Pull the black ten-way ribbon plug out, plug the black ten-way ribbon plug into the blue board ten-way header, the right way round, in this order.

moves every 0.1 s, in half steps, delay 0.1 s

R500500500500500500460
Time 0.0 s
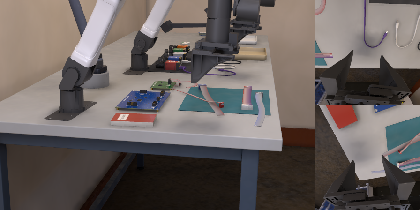C515 R527569570497600502528499596075 L568570712499600500527501596075

R497500515498500496460
R491502536497498490470
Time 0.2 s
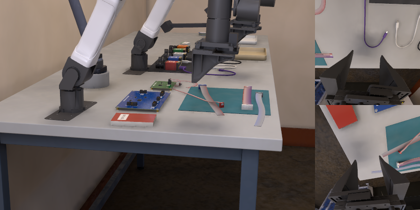C515 R527569570497600502528499596051 L568570712499600500527501596075

R484502569496498484500
R479502600494498480500
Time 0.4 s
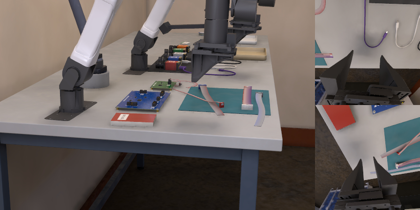C515 R527570573500600501527499596032 L568570711499600500527501596075

R478500624494498480500
R477500631494498480500
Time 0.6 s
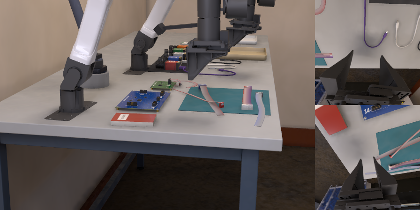C515 R525570584506600500526499596032 L568570711499600500527501596075

R474500633495498482500
R468502635493498481500
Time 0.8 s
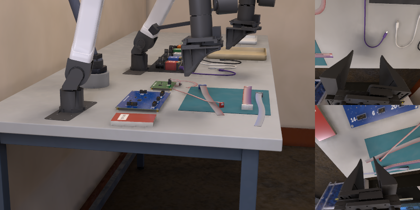C515 R523570596511599499525498597032 L568570711499600500527501596075

R466504636493498481500
R471508632494498480500
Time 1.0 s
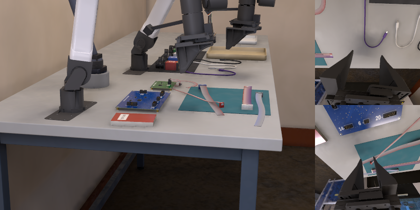C515 R521570609517599497524499597032 L568570712499600500527501596075

R473512631495498482500
R474514633495498482500
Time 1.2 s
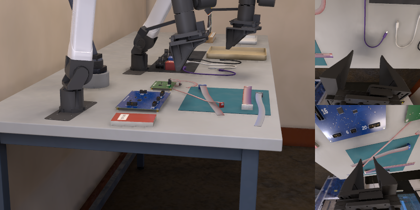C515 R519571622522597496523499597032 L568570712499600500527501596075

R473516635495498482500
R473524635494498483500
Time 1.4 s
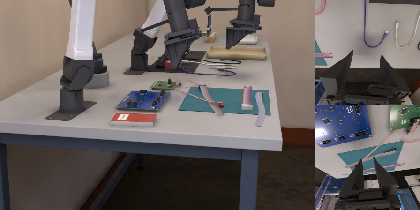C515 R516572634528596495522498597032 L568570711499600500527501596075

R476526634494498483500
R478524624494498480500
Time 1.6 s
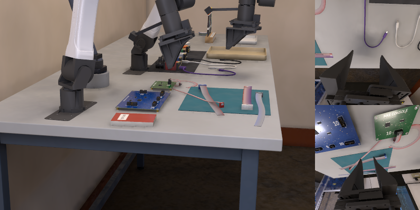C515 R513575646532594493522500598032 L568570711499600500527501596075

R484522605496498479500
R489524584496498479500
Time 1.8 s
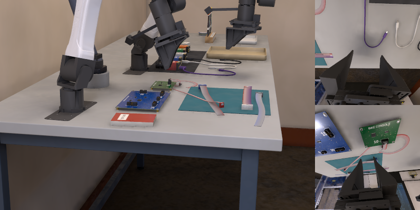C515 R511577657538592491521501598032 L568570711499600500527501596075

R495526561497498481500
R498526539496498484500
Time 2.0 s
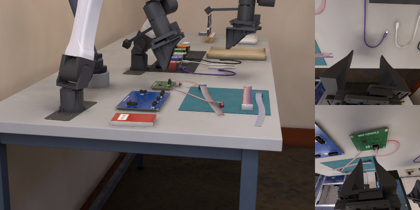C515 R510579663543590490520501598032 L568570712499600500527501596075

R500520527498498487500
hold
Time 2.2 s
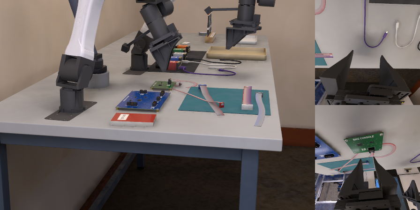C515 R510580666547588490520500598032 L568570712499600500527501596075

hold
hold
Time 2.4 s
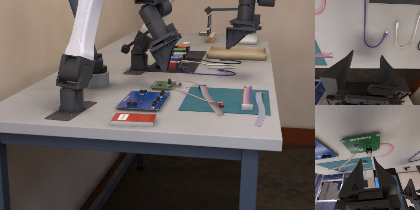C515 R510581668549587491519499598032 L568570712499600500527501596075

R499514498
R509520504503500501500
R520526508507500501500
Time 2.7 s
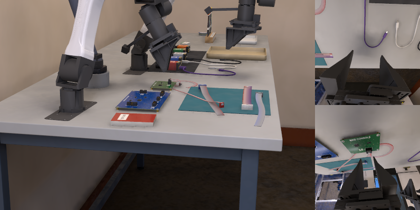C515 R510581668549587491520499598032 L568570711499600500527501596075

R522530507508498503500
R519534497504500503500
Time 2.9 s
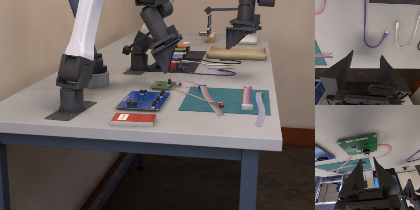C515 R512582669549587494519496598032 L568570712499600500527501596075

R512534492
R502534490497502504500
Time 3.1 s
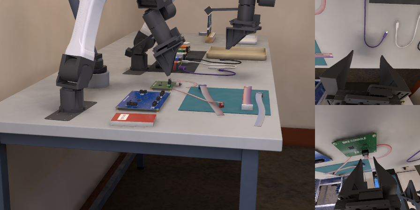C515 R514584669549587495519494598032 L568570712499600500527501596075

R498530492
R498524492497500504500
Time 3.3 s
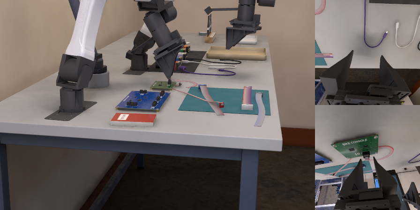C515 R514586668549587495520495598032 L568570712499600500527501596075

R499518494
hold
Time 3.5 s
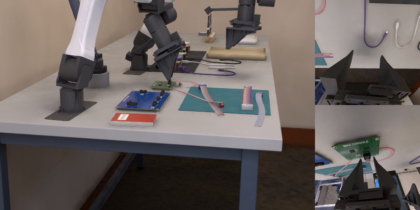C515 R514587668549587494520495598032 L568570712499600500527501596075

hold
R498516496
R496518497
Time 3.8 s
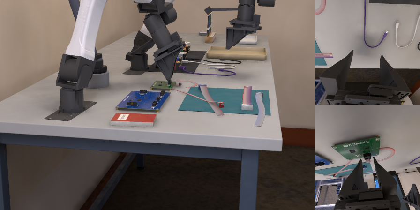C515 R514587668549587494520495598032 L568570712499600500527501596075

hold
hold
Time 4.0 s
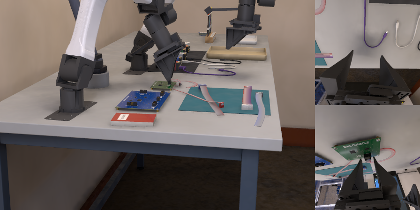C515 R514588668549587494520495598032 L568570712499600500527501596075

hold
R499514498499500503468
hold
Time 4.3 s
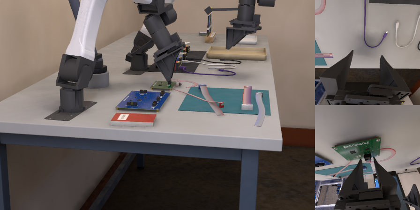C515 R514588668549587494520495598032 L568570712499600500527501596075

hold
hold
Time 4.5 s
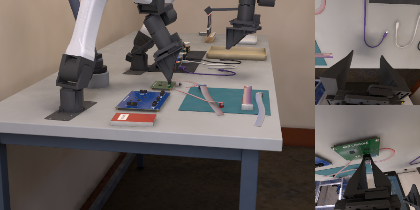C515 R514588668549587495520495598017 L568570712499600500527501596075

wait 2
R495504496
R495494496
R497484495
R499474494
R497460495
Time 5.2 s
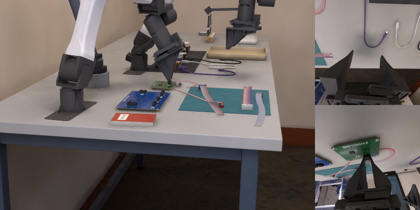C515 R514588668548587495520495598017 L568570712499600500527501596075

R497448495498498501500
R495442487498492501500
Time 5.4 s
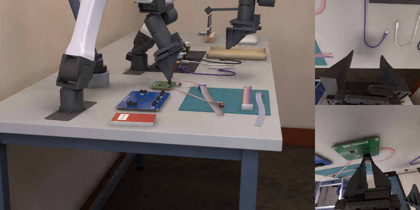C515 R514587668547588495520495598017 L568570711499600500527501596075

R485440476499482498500
R480446465501470497500
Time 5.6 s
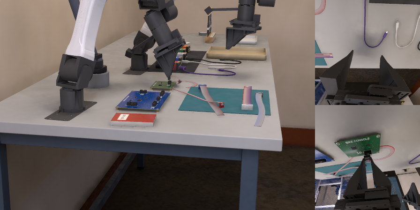C515 R513583667547588495517496598017 L568570711499600500527501596075

R476462454501458497500
R473482447499444498500
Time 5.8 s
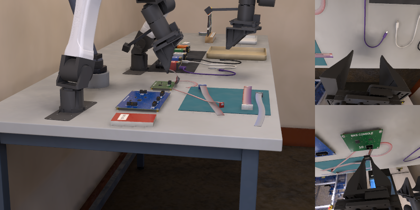C515 R512578665549587501507495600017 L568570712499600500527501596075

R474492448498434496500
R473494451500426496500
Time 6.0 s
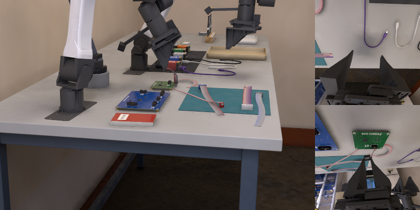C515 R509577660548587510488495599017 L568570711499600500527501596075

R475492455502424495500
R473492456504424495500
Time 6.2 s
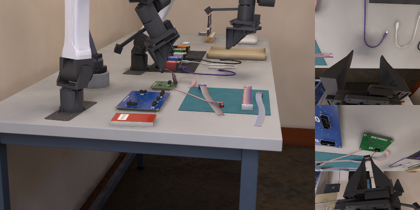C515 R507577656545587521465496594017 L568570712499600500527501596075

R470496455504424495500
R468500451502424495500
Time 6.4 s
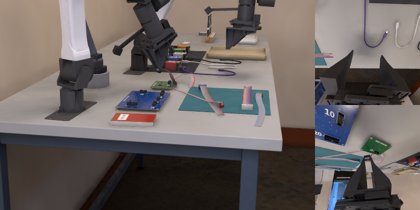C515 R504576652540586532443496582017 L568570711499600500527501596075

R468504451502426495500
R469506453502430495500
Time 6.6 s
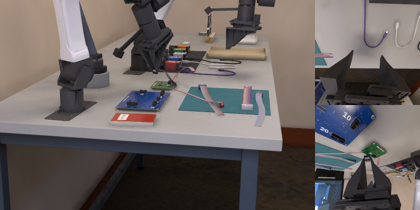C515 R501576648532585541425497566017 L568570712499600500527501596075

R466510452501436497500
R467516454502446499500
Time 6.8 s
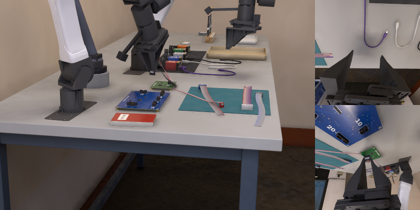C515 R499577644524584548412498548017 L568570712499600500527501596075

R471520456502458499500
R477522469500470500500
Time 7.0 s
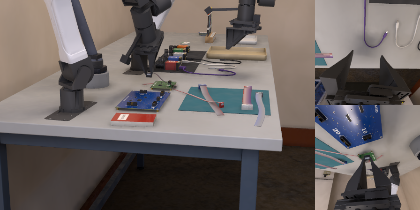C515 R496578640516584552405499532017 L568570712499600500527501596075

R484520481500480500500
R490514489501488502500
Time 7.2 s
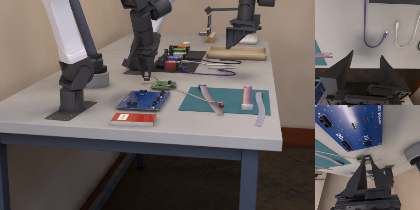C515 R495580637513584553403500524017 L568570712499600500527501596075

hold
hold
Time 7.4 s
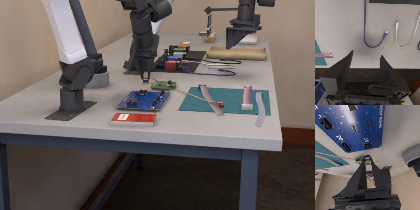C515 R495581637511584554402499521017 L568570711499600500527501596075

hold
R492514497500498500500
R490522498500496500500
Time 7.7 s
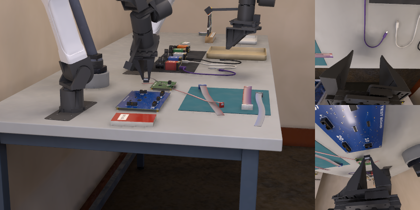C515 R495581637511584554402500521017 L568570711499600500527501596075

R489524497
R491520496501496502500
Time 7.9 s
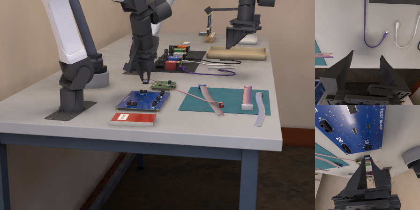C515 R494583637510584553402499520017 L568570712499600500527501596075

R491518496
R492516497
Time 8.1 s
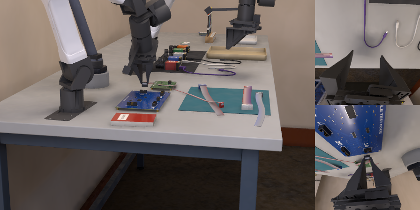C515 R493584636510584553402499520017 L568570711499600500527501596075

R494512496
hold
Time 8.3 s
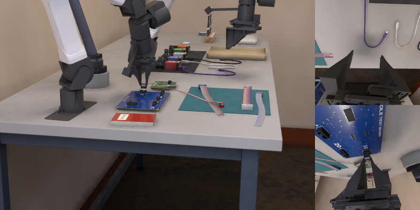C515 R493585636509584554402499519017 L568570712499600500527501596075

hold
R498504501
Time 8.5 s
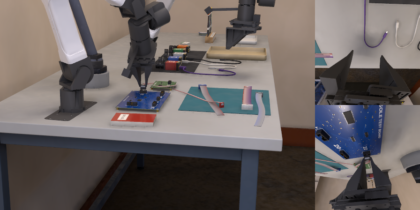C515 R493586636509584554402499519017 L568570712499600500527501596075

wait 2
R496512497497498504500
R495518498496496505500
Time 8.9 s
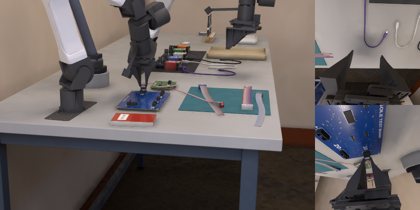C515 R493586636509584554402499519017 L568570712499600500527501596075

R495522496496496505500
R494522492496498506500
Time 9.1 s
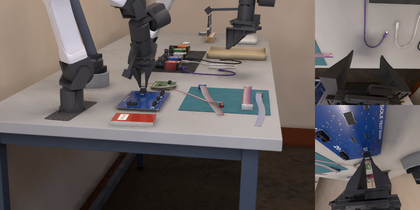C515 R493587636508585553402498518017 L568570711499600500527501596075

R479532481490500512500
R465542466483504520500
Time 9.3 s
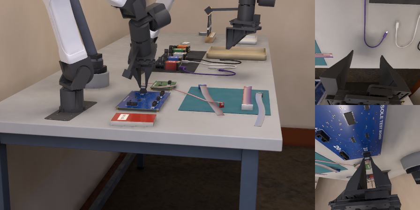C515 R493587636508584553402498518017 L568570712499600500527501596075

R451552453475504526500
R439560442471504531500
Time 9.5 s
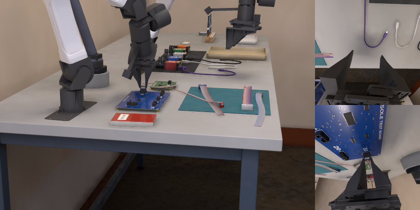C515 R492587635508585552402498518017 L568570712499600500527501596075

R431564434467504533500
R423568429466504535500
R421570426463504537500
R418572423
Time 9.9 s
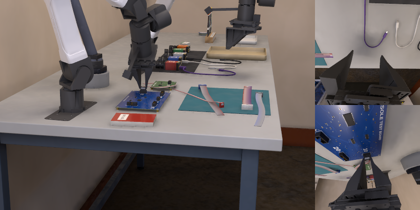C515 R492588635507585552402497518017 L568570712499600500527501596075

R418570423463504537500
hold
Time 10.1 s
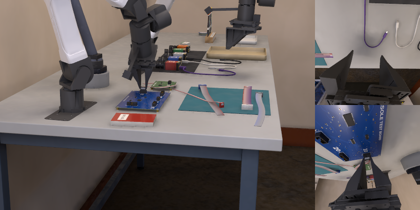C515 R492588635507585552402497518017 L568570712499600500527501596075

hold
R435552439470504529500
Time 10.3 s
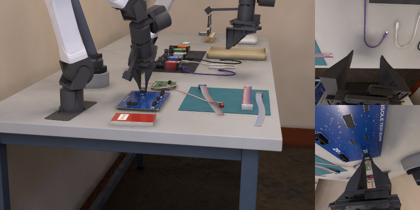C515 R493588636508584553402497518017 L568570712499600500527501596075

R449542454478502523500
R466532468484502517500
R477518482491502509500
R493502495496502502500
R508488503503502496500
R509484504
R507484505503500496500
R509484504
hold
R508484507503500496516
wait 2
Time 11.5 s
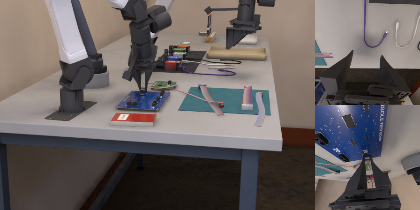C515 R492588636507584553402497518024 L568570712499600500527501596075

hold
R505486504503500496500
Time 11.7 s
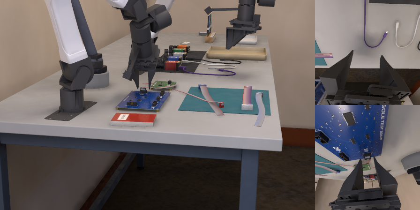C515 R493587636508584553402498518033 L568570712499600500527501596075

R506472504
R506452504
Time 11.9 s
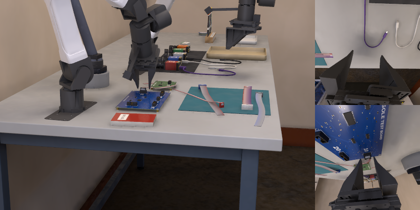C515 R493587636508584554402498518033 L568570712499600500527501596075

R505420502
R506398499
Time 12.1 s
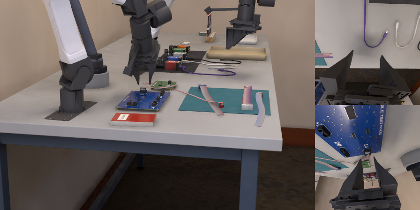C515 R493583636509584554402498518033 L568570712499600500527501596075

R503398501
R500416500
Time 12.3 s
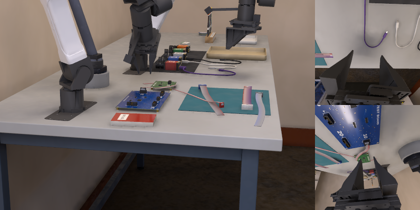C515 R494574636509584554402499518033 L568570712499600500527501596075

R497450499
R500474500
